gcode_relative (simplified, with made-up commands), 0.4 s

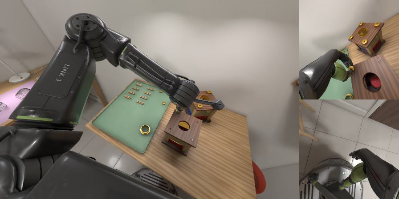R -63 -312 445, 37 52 -77, -37 -67 -64, 96, tips 15 -12 123, 21 106 124, 4 106 125, -13 107 122, -28 104 102. L 415 -19 1031, -1 0 -100, -100 2 1, 9, tips 13 -35 123, 24 -58 124, 6 -60 124, -10 -42 56, -22 -41 51. Base. Head 19 48. Camera 95 24 1424, 63 22 -74, 32 -95 0

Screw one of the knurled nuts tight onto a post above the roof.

T2 G91 G1 X-1.9 Y1.5 Z-3.5 A0.0 B0.0 C0.0 S0.6
